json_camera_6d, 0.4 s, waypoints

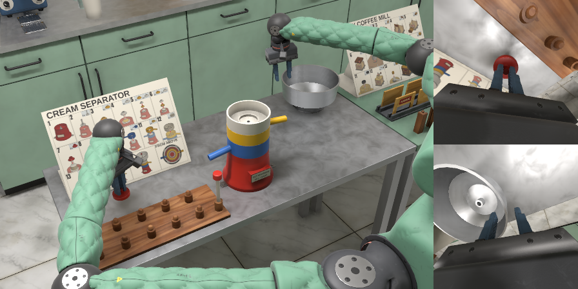R 253 -262 1820, 15 77 62, -96 25 -8, 38. L -297 137 1462, 3 80 60, -61 49 -62, 13. Base. Camera 1046, -3 -80 -60
{"right": {"position": [0.253, -0.262, 1.820], "rotation": [0.219, 0.581, -0.784, -0.964, 0.250, -0.084], "gripper": 0.038}, "left": {"position": [-0.297, 0.137, 1.462], "rotation": [0.794, 0.346, -0.500, -0.607, 0.495, -0.622], "gripper": 0.013}, "base": [0.000, 0.000, 0.000]}

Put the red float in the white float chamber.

{"right": {"position": [0.253, -0.262, 1.820], "rotation": [0.219, 0.581, -0.783, -0.965, 0.250, -0.085], "gripper": 0.038}, "left": {"position": [-0.184, 0.033, 1.431], "rotation": [0.794, 0.344, -0.502, -0.608, 0.494, -0.622], "gripper": 0.000}, "base": [0.000, 0.000, 0.000]}
